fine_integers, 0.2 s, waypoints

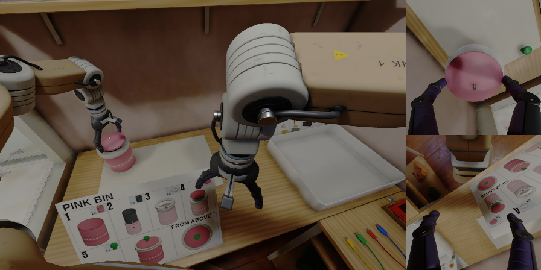R 282 32 304, 0 0 -100, 0 100 0, 126, tips 0 -74 146, 0 74 147. L 426 563 171, -1 9 -100, -100 -9 1, 104, tips 0 62 146, 0 -58 147. Base. Camera 95 30 679, 67 23 -70, 32 -95 0
28212,3178,30355,6,-31396,34,12610,0,-7438,14612,0,7364,14674,42636,56341,17110,-22741,20797,1107,10365,0,6191,14613,0,-5834,14696,0,0,0

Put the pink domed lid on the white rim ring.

28225,3171,30349,4,-31399,44,12610,0,-7436,14613,0,7360,14675,42477,56368,17008,-22742,20786,1117,8915,0,4747,14733,0,-3538,14781,-15,-10,-3
